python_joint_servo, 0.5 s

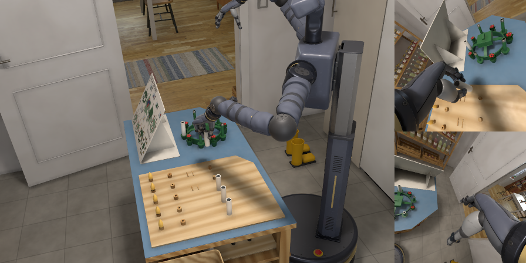R joints 125 45 -82 107 -89 97 -118, 481 -166 481, 0 0 -100, 100 0 0, 96, tips 15 -12 123, 21 106 124, 4 106 125, -13 107 122, -28 104 102. L joints 105 95 -111 125 82 -48 5, 427 356 175, 1 0 -100, -89 45 -1, 14, tips 15 -32 124, 24 -60 125, 6 -61 125, -10 -43 56, -22 -42 51. Torso joints 743. Base. Camera -155 1746 1161, 35 -77 -54, -93 -36 -8
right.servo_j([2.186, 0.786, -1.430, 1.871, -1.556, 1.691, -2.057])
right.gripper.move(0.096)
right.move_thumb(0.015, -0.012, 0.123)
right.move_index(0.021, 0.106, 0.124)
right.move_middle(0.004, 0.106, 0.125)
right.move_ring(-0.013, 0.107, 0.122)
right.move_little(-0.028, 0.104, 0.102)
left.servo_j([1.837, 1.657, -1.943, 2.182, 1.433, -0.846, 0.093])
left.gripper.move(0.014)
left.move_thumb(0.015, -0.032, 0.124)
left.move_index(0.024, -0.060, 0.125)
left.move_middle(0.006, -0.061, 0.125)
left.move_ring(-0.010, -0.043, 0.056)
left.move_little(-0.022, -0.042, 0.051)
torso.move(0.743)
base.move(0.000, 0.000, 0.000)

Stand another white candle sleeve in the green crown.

right.servo_j([2.188, 0.785, -1.429, 1.873, -1.555, 1.692, -2.055])
left.servo_j([1.777, 1.222, -1.882, 2.105, 1.246, -0.851, 0.551])
left.gripper.move(0.000)
left.move_thumb(0.016, -0.044, 0.121)
left.move_index(0.023, -0.055, 0.124)
left.move_middle(0.006, -0.054, 0.123)
left.move_little(-0.021, -0.041, 0.051)
